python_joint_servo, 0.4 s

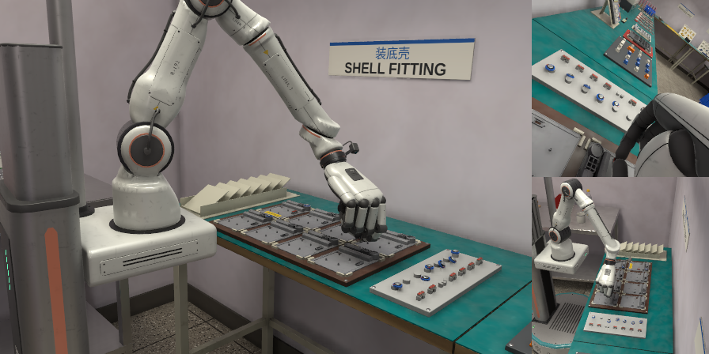R joints 18 17 125 -73 48 108, 487 -269 48, 1 -1 -100, 1 -100 1, 0, tips 24 55 155, 26 76 158, 9 64 89, -14 61 80, -31 59 73. Torso joints 484. Base. Camera -341 -998 456, 58 78 -23, 81 -59 2
arm.servo_j([0.317, 0.301, 2.185, -1.283, 0.844, 1.879])
arm.gripper.move(0.000)
arm.move_thumb(0.024, 0.055, 0.155)
arm.move_index(0.026, 0.076, 0.158)
arm.move_middle(0.009, 0.064, 0.089)
arm.move_ring(-0.014, 0.061, 0.080)
arm.move_little(-0.031, 0.059, 0.073)
torso.move(0.484)
base.move(0.000, 0.000, 0.000)

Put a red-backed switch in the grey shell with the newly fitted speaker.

arm.servo_j([0.098, 0.221, 2.300, -1.216, 0.949, 1.969])
arm.move_thumb(0.027, 0.073, 0.145)
arm.move_index(0.030, 0.057, 0.145)
arm.move_ring(-0.014, 0.062, 0.079)
arm.move_little(-0.030, 0.058, 0.073)
